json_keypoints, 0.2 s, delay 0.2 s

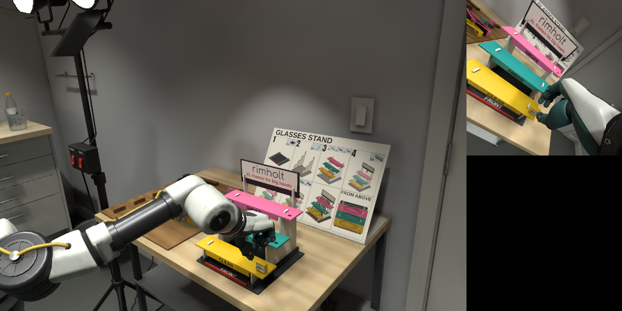R 533 -616 118, 21 -1 -98, 98 5 21, 16, tips 15 32 124, 24 62 126, 6 63 126, -10 39 65, -21 39 59. Base. Camera 3 -1069 582, 69 66 -31, 68 -73 -5
{"arm": {"points": [507.4, -615.3, 235.0, 515.3, -616.9, 113.9, 550.4, -615.2, 121.5], "thumb": [14.7, 31.5, 124.4], "index": [23.8, 62.4, 125.6], "middle": [5.9, 62.6, 125.5], "ring": [-9.8, 39.3, 64.9], "little": [-21.2, 38.9, 59.2]}, "base": [0.0, 0.0, 0.000]}

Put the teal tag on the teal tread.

{"arm": {"points": [481.7, -575.4, 284.8, 490.0, -588.6, 164.5, 522.4, -573.7, 170.5], "thumb": [14.7, 31.7, 124.4], "index": [23.8, 62.8, 125.6], "middle": [5.9, 61.8, 125.6], "ring": [-9.8, 40.3, 65.5], "little": [-21.0, 38.9, 59.6]}, "base": [-0.2, 0.1, 0.000]}
